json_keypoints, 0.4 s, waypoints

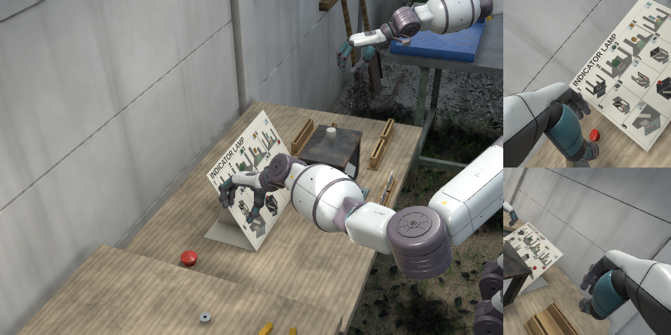R 690 -350 1099, 38 18 -91, 82 38 42, 16, tips 22 40 153, 34 76 154, 9 77 154. L 803 366 958, 28 17 -94, -93 29 -23, 64, tips 21 -16 153, 34 -100 155, 9 -100 155. Base. Camera 170 1526 2029, 37 -73 -57, -91 -41 -6
{"right": {"points": [644.2, -371.2, 1207.8, 675.3, -356.9, 1091.3, 705.1, -343.1, 1106.7], "thumb": [21.7, 39.6, 152.8], "index": [33.8, 75.9, 154.0], "middle": [8.9, 76.7, 154.0]}, "left": {"points": [769.1, 346.3, 1070.9, 764.2, 378.3, 947.9, 842.4, 354.0, 967.2], "thumb": [20.9, -15.8, 153.3], "index": [33.6, -100.3, 154.7], "middle": [9.1, -100.4, 154.7]}, "base": [0.0, 0.0, 0.000]}

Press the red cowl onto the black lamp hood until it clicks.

{"right": {"points": [644.8, -371.4, 1207.1, 675.6, -357.2, 1090.6, 705.9, -343.2, 1106.1], "thumb": [21.8, 39.3, 152.9], "middle": [8.7, 76.8, 153.9]}, "left": {"points": [888.0, 434.8, 994.5, 858.0, 447.6, 870.5, 947.4, 438.6, 880.9], "thumb": [21.4, -12.3, 153.3], "index": [33.6, -103.4, 154.7], "middle": [9.1, -103.5, 154.7]}}
